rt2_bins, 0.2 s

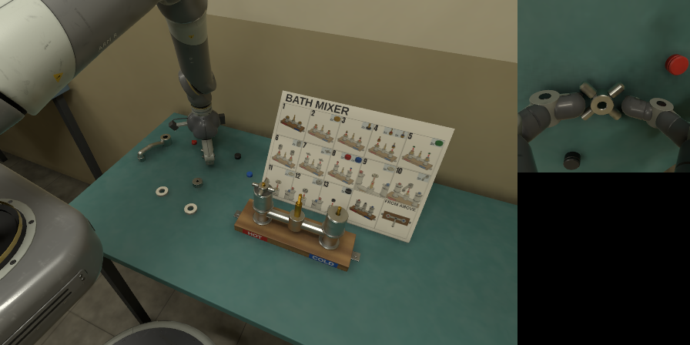R 650 150 7, 6 5 -100, 73 68 8, 36, tips 0 -31 158, 30 125 157, 0 29 160, -30 124 157. Camera 72 -367 661, 62 34 -70, 49 -87 1

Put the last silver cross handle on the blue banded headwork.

0 128 128 128 128 128 128 197 128 130 128 128 128 128 128 126 128 128 128 128
